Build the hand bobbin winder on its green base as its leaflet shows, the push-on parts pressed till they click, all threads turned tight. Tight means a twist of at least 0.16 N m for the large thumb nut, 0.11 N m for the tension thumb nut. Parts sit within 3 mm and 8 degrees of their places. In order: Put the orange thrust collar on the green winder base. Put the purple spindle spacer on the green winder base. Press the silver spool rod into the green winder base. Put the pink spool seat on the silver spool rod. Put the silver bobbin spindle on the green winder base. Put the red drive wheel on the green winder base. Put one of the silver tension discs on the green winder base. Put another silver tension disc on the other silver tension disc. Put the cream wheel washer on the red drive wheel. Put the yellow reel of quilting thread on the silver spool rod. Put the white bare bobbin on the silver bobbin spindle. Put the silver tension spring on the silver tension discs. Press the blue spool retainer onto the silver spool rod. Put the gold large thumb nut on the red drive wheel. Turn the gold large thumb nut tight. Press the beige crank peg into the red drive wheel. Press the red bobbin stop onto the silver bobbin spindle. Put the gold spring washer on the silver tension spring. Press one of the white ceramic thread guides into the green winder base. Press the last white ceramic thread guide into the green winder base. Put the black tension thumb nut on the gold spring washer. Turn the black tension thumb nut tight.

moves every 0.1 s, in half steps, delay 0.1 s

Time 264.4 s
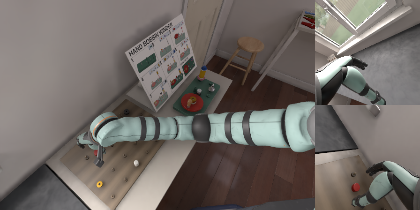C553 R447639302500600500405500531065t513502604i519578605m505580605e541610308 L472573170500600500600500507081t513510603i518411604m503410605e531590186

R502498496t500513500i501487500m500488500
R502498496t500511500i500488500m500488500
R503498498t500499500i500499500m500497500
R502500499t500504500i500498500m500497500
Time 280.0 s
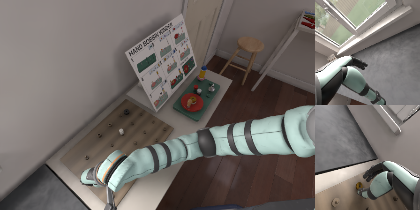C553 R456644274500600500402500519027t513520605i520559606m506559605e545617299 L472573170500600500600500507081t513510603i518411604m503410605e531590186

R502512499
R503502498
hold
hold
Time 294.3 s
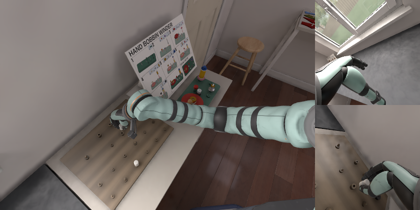C553 R470633323500600500408500540009t513528604i520550605m505550605e561616320 L472574170500600500600500507081t513510603i518411604m503410605e531590186

R581450541500490500500
R593472548499490498500
R598484549499492498500
R600490548499494498500
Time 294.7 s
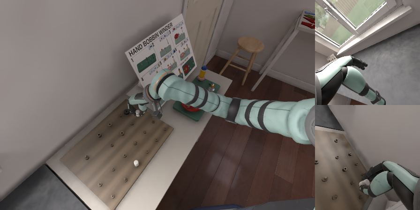C553 R488625333499600500406499533009t513528604i520550605m505550605e574614328 L472573170500600500600500507081t513510603i518411604m503410605e531590186

R600492548e591494510
R602494547e590496499
R602494547502506499500
R601494546502512499500
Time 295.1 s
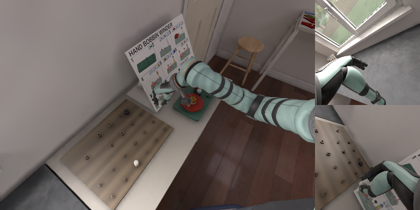C553 R510623345499600500405499532009t513528604i520550605m505550605e595612331 L472573170500600500600500507081t513510603i518411604m503410605e531590186

R601494546499514498500e582490482
R603494546499518498500e576492476
R603494546499524498500e573492471
R601496546501528497500e567492468
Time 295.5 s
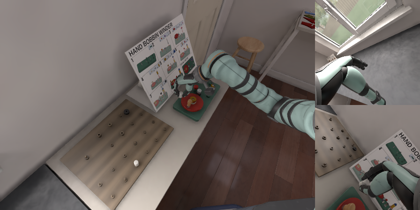C553 R532622356499600500410499543009t513528604i520550605m505550605e614610327 L472574170500600500600500507081t513510603i518411604m503410605e531590186

R597500543502530499500e560492463
R596504541500532500500e553496460
R593510541500532500500e543500459
R586520536501532497500e530508457
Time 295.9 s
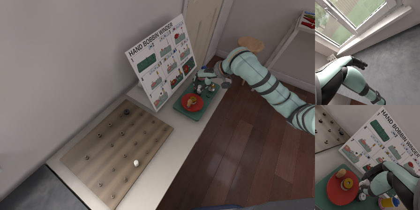C553 R552623366499600500422500563009t513528604i520550605m505550605e628609319 L472573170500600500600500507081t513510603i518411604m503410605e531590186

R574534531501528497500
R561546525502524499500
R539546515502516499500
R519540505
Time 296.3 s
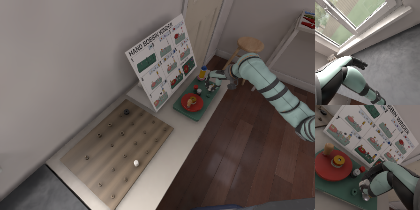C553 R567632373500600500436500577009t513528604i520550605m505550605e633612310 L472573170500600500600500507081t513510603i518411604m503410605e531590186

R508522502500502500500
R503506501500502500500
R502498499
hold
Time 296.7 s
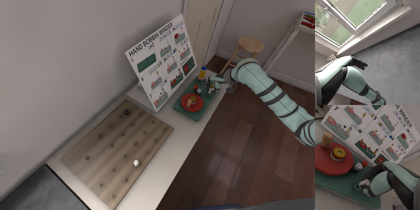C553 R568637374500600500437500578009t513528604i520550605m505550605e632614306 L472573170500600500600500507081t513510603i518411604m503410605e531590186

hold
hold
R502500496503500501500
R502504496505500501500
R502504496505500501500
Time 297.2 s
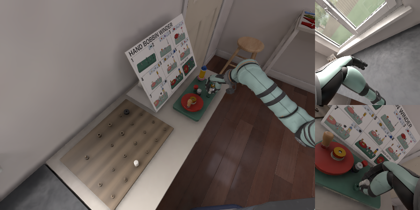C553 R568637374500600501437499578009t513528604i520550605m505550605e632614306 L472573170500600500600500507081t513510603i518411604m503410605e531590186

R502506496
R501506497503500501500
R502504499
R502502499
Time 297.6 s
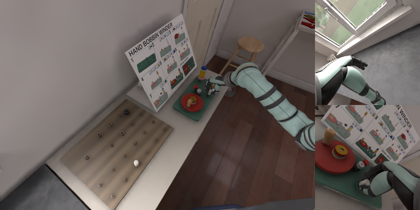C553 R568639374499600504437496578009t513528604i520550605m505550605e632616303 L472573170500600500600500507081t513510603i518411604m503410605e531590186

hold
hold
hold
R502500499t501515494i498492497m500493497
R502504499t501519492i498490496m500491496
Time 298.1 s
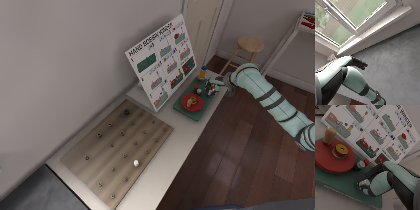C553 R568640374499600504437496578009t513528604i520549605m505550605e632616303 L472573170500600500600500507081t513510603i518411604m503410605e531590186

R502508499t501519492i498489496
R503510498m499491496
R503512498t502519493
R502516499
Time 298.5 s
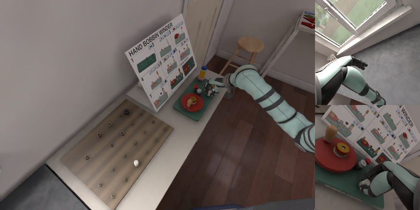C553 R568641374499600504437496578008t512529603i520549605m506550605e631616302 L472573170500600500600500507081t513510603i518411604m503410605e531590186

R502522499e490510490
R503526501e490512487
hold
R503518501
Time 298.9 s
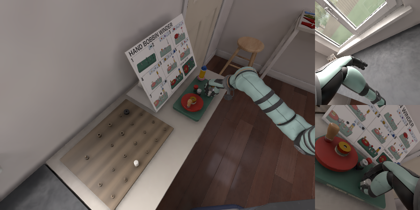C553 R568643373499600505437495578007t511529603i520548605m505550604e630618301 L473574169500600500600500507081t513510603i518411604m503410605e531590186

R504506502
R504494502
R503494501
R503496501
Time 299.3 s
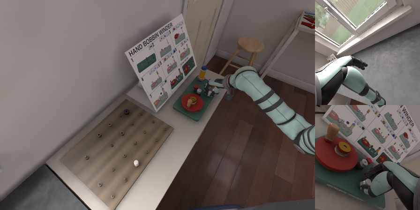C553 R568642373499600504437496578008t512529604i520548605m505550605e631617301 L472574170500600500600500507081t513510603i518411604m503410605e531590186

hold
hold
R503494501t502515495i499493498m500493497
Rt501505499i500498499m500498499
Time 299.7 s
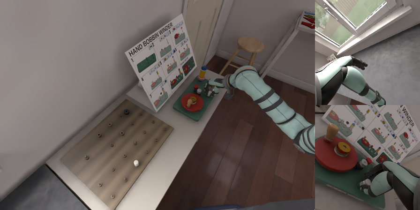C553 R568642373499600504437496578008t512529604i520548605m505550605e631617301 L472573170500600500600500507081t513510603i518411604m503410605e531590186

R503492501t500499500i500501500m500501500
R502490499t500499500
R502486499t500499500i499502500m500502500
R500478496t500499500i500502500m500503500
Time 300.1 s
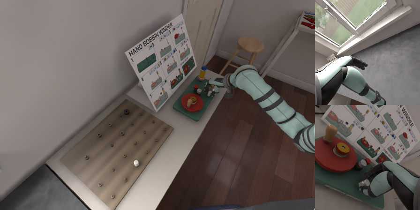C553 R568641374499600504437496578012t512526604i520550605m505551605e631617302 L472573170500600500600500507081t513510603i518411604m503410605e531590186

R487456486t500496500i500506500m500505500
R470436476500498500500
R449438460498496501500i500504500m500503500
R432450447498496501500t501499500i500502500e471504533
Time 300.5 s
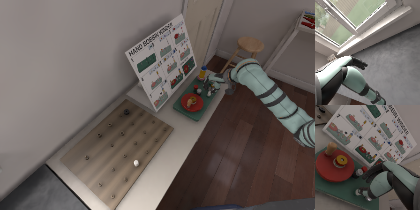C553 R563631370499600504437496577021t512522604i520555605m505556605e632615306 L472573170500600500600500507081t513510603i518411604m503410605e531590186

R424464440499494498500e455514531
R419478436497494499500
R418486434498494501500
R421490432498492501500
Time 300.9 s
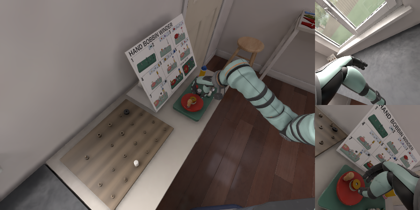C553 R546625356500600503434497575022t513522604i520557605m505557605e623617312 L472573170500600500600500507081t513510603i518411604m503410605e531590186

R425496430498488501500
R424500429500488500500
R425502426497486499500
R426504425497484499500e428522488
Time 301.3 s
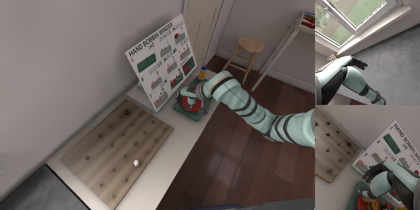C553 R529625340500600503428498569022t513522604i520557605m505557605e609621315 L472573170500600500600500507081t513510603i518411604m503410605e531590186

R430506427498484501500e433520484
R433506425498482501500
R436506426498480501500
R436506426498480501500
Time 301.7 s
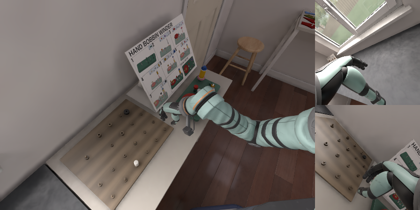C553 R513627323500600502419499559022t513522604i520557605m505557605e594626312 L472573170500600500600500507081t513510603i518411604m503410605e531590186

R437508428498480501500
R440510428498478501500
R444510431498478501500
R445510433498478501500
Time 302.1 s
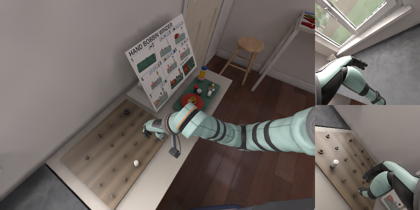C553 R499630307500600501411499546022t513522604i520557605m505557605e582627308 L472573170500600500600500507081t513510603i518411604m503410605e531590186

R448514435498478501500
R453516439498480501500
R464518454498484501500
R478518471498488501500
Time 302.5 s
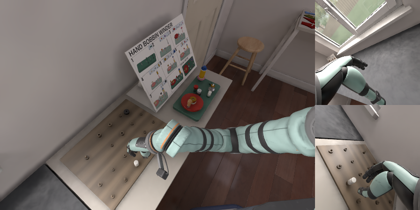C553 R488634293500600501405500532022t513522604i520557605m505557605e572627305 L472573170500600500600500507081t513510603i518411604m503410605e531590186

R492512486
R500502496
hold
R502496499
R502500499
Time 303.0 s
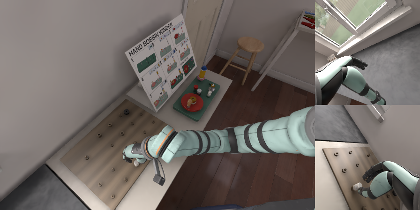C553 R486636290500600500404500528022t513522604i520557605m505557605e571626305 L472573170500600500600500507081t513510603i518411604m503410605e531590186

R502514499e504498511
R502526499e511498515
R503530501
R502526499
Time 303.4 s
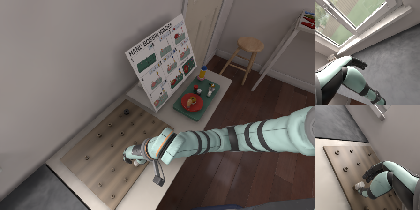C553 R486640290500600500404500528022t513522604i520557605m505557605e572626307 L472574170500600500600500507081t513510603i518411604m503410605e531590186

R502512499
R502502499
hold
hold
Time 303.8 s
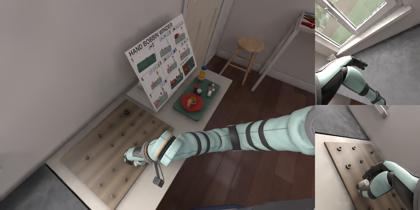C553 R486644291500600500404500528022t513522604i520557605m505557605e574626308 L472573170500600500600500507081t513510603i518411604m503410605e531590186

Rt500503500i500498500m500498500
Rt500505500i500496500m500496500
Rt500505500i500496500m500496500
Rt500504500i500495500m500496500
Rt500504500i500495500m500496500
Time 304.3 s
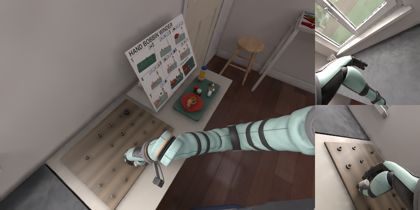C553 R486644291500600500404500528015t513526604i520553605m505553605e574626308 L472573170500600500600500507081t513510603i518411604m503410605e531590186

Rt499500500i500495500m500496500
Rt500502499i500499499m500500499
Rt501507498i499499499m500499499
Rt501512496i499498498m500497498
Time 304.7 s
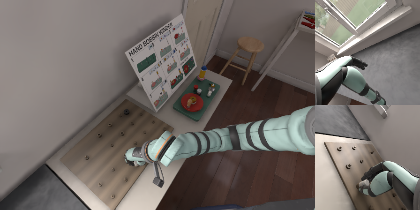C553 R486644291500600500404500528011t512526605i520550605m505550605e574626308 L472573170500600500600500507081t513510603i518411604m503410605e531590186

Ri499496499
Rm500495498
Ri499495499
hold
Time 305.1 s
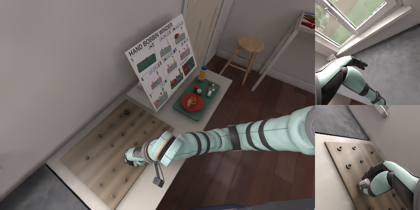C553 R486644291500600500404500528009t513529604i520551605m505551605e574626308 L472573170500600500600500507081t513510603i518411604m503410605e531590186

hold
R502486499
R503474498
R504460500
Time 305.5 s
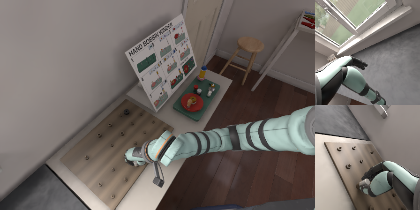C553 R486643291500600500404500528009t513529604i520551605m506551605e573626308 L472573170500600500600500507081t513510603i518411604m503410605e531590186

R506444506500502500500
R517428520500510500500
R531422537500516500500
R546432554500524500500
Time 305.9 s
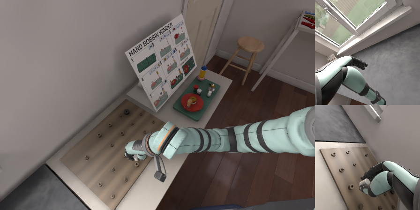C553 R487632293499600500405500531009t513529604i520551605m506551605e570626305 L472573170500600500600500507081t513510603i518411604m503410605e531590186

R556450569502530499500
R563468577502532499500e520504498
R565482580502532499500
R568492581501530497500
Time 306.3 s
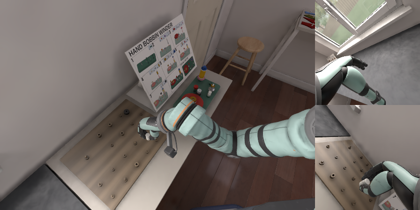C553 R498621308499600499413499550009t513529604i520551605m506551605e572628303 L472573170500600500600500507081t513510603i518411604m503410605e531590186

R570498580501530497500
R570498580502528499500
R571498579502526499500e554494524
R572498576502522499500
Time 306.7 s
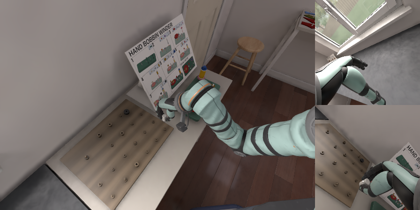C553 R513620326499600499426500567009t513529604i520551605m506551605e582628305 L472573170500600500600500507081t513510603i518411604m503410605e531590186

R572498576502520499500
R574498575502516499500
R574498575502514499500
R573498573502512499500
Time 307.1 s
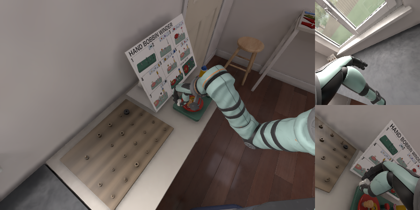C553 R528620344500600500437500577009t513529604i520551605m506551605e595626310 L472573170500600500600500507081t513510603i518411604m503410605e531590186

R574498572502508499500
R574496572502506499500t501508498i499495498
R574496572
R574498572e541484506
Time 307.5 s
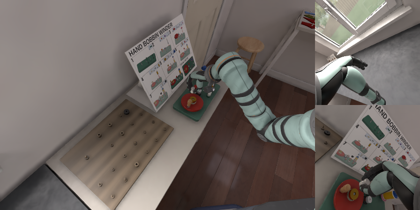C553 R544621361500600500442500582009t513529604i520550605m506551605e608622314 L472573170500600500600500507081t513510603i518411604m503410605e531590186

R576500571e534484506
R572502569501498502500e529484506
R570508565502496499500e525484507
R566516561502494499500e519488505
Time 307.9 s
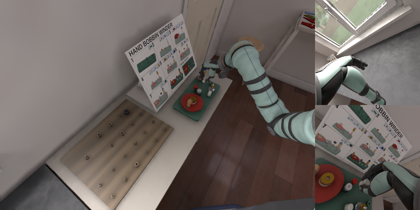C553 R559621378499600499442500581009t513528604i520550605m506550605e616618316 L472573170500600500600500507081t513510603i518411604m503410605e531590186

R561526557e511494503
R552538546502496499500e502502496
R541548534502496499500
R524548521
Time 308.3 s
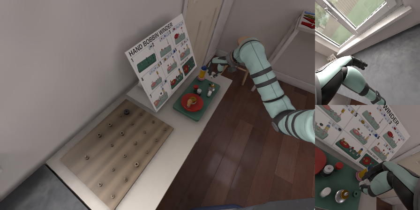C553 R572628392500600499439500579009t513528604i520550605m506550605e619616317 L472573170500600500600500507081t513510603i518411604m503410605e531590186

R511540507
R504522500
hold
hold
